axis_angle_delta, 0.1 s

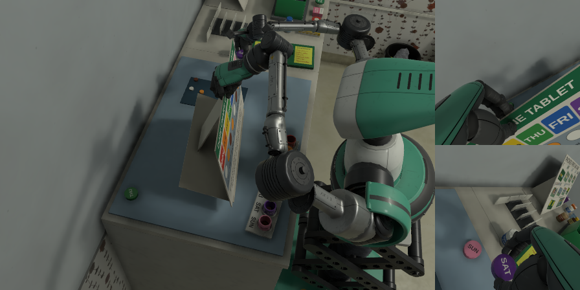R 532 -498 120, -1 0 -100, 53 -85 -1, 38, tips 15 21 124, 23 74 125, 6 74 125, -10 43 56, -22 42 51. L 497 -36 354, 7 3 -100, -99 -15 -8, 0, tips 14 -38 124, 24 -52 125, 6 -53 125, -10 -43 56, -22 -42 51. Base. Camera 335 755 1172, 13 -59 -79, -97 -25 2

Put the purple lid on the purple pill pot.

right position: 0.0 0.1 0.1; gripper: 2.3; thumb: 0.1 1.0 -0.2; index: 0.0 -0.4 -0.1; middle: 0.0 -0.4 -0.1; ring: 0.0 0.0 0.0; little: 0.0 0.0 0.0
left position: 0.0 0.1 -2.7; rotation: -0.84 -0.51 -0.19 0.1; thumb: 0.1 -1.1 -0.4; index: -0.1 0.4 -0.2; middle: 0.0 0.5 -0.3; ring: 0.0 0.1 0.0; little: 0.0 0.0 0.0
base: 0.0 0.0 0.0
